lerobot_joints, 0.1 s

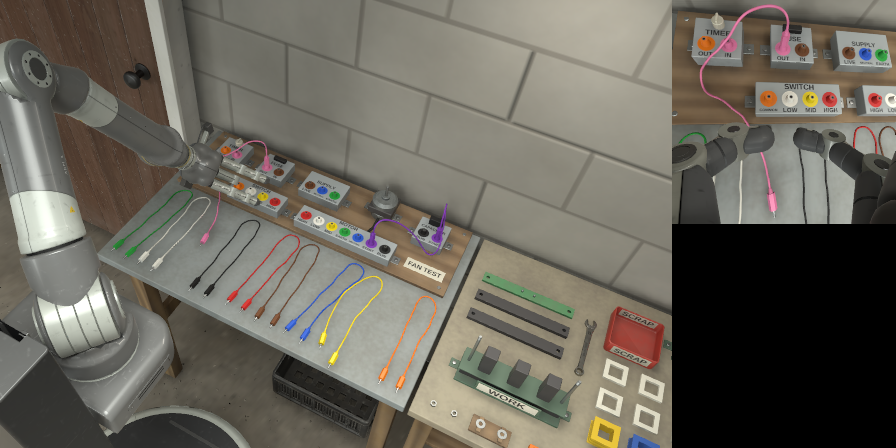R joints -54 43 -36 119 25 -5 102, 647 145 153, 59 -13 -80, -7 -99 12, 17, tips 0 -21 158, 30 125 156, 0 19 160, -30 124 157. Torso joints 843. Base. Camera -219 -559 1289, 59 25 -77, 46 -89 6
{"j1.pos": -53.9, "j2.pos": 43.3, "j3.pos": -35.7, "j4.pos": 118.9, "j5.pos": 24.5, "j6.pos": -5.5, "j7.pos": 101.6, "grip.pos": 11, "thumb_x.pos": 0.0, "thumb_y.pos": -21.5, "thumb_z.pos": 157.9, "index_x.pos": 30.3, "index_y.pos": 125.3, "index_z.pos": 156.5, "middle_x.pos": 0.0, "middle_y.pos": 19.2, "middle_z.pos": 160.4, "ring_x.pos": -30.3, "ring_y.pos": 124.4, "ring_z.pos": 157.2, "t1.pos": 842.7, "forward.pos": 0.0, "left.pos": 0.0, "turn_left.pos": 0.0}

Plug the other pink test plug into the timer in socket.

{"j1.pos": -48.1, "j2.pos": 39.6, "j3.pos": -30.4, "j4.pos": 117.4, "j5.pos": 16.0, "j6.pos": 12.3, "j7.pos": 92.1, "grip.pos": 12, "thumb_x.pos": 0.0, "thumb_y.pos": -21.8, "thumb_z.pos": 157.9, "index_x.pos": 30.3, "index_y.pos": 124.9, "index_z.pos": 156.8, "middle_x.pos": 0.0, "middle_y.pos": 19.6, "middle_z.pos": 160.3, "ring_x.pos": -30.3, "ring_y.pos": 124.6, "ring_z.pos": 157.0, "t1.pos": 842.8, "forward.pos": -0.2, "left.pos": 0.0, "turn_left.pos": 0.0}
